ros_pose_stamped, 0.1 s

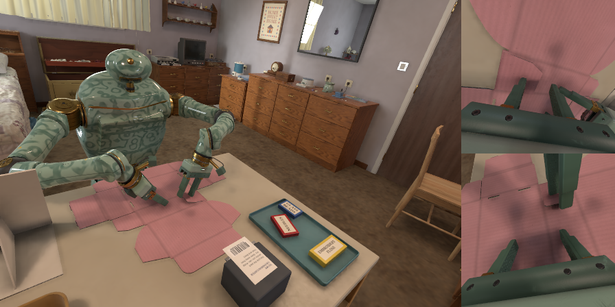R 597 -74 18, 0 66 -75, 100 0 0, 80. L 652 4 32, -1 -38 -92, 14 -91 38, 45. Base. Camera 1230 -381 550, -64 63 -45, 65 75 13
right_pose: {position: {x: 0.5974, y: -0.0741, z: 0.0183}, orientation: {x: -0.661, y: -0.662, z: -0.249, w: 0.250}}
right_gripper: {position: 0.0798}
left_pose: {position: {x: 0.6518, y: 0.0042, z: 0.0316}, orientation: {x: 0.978, y: 0.068, z: -0.017, w: 0.196}}
left_gripper: {position: 0.0450}
base: {forward: 0.0000, left: 0.0000, turn_left: 0.000}

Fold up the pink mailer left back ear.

right_pose: {position: {x: 0.5973, y: -0.0714, z: 0.0107}, orientation: {x: -0.662, y: -0.663, z: -0.245, w: 0.250}}
right_gripper: {position: 0.0800}
left_pose: {position: {x: 0.6520, y: 0.0120, z: 0.0546}, orientation: {x: 0.978, y: 0.069, z: -0.018, w: 0.196}}
left_gripper: {position: 0.0453}
base: {forward: 0.0000, left: -0.0001, turn_left: -0.001}
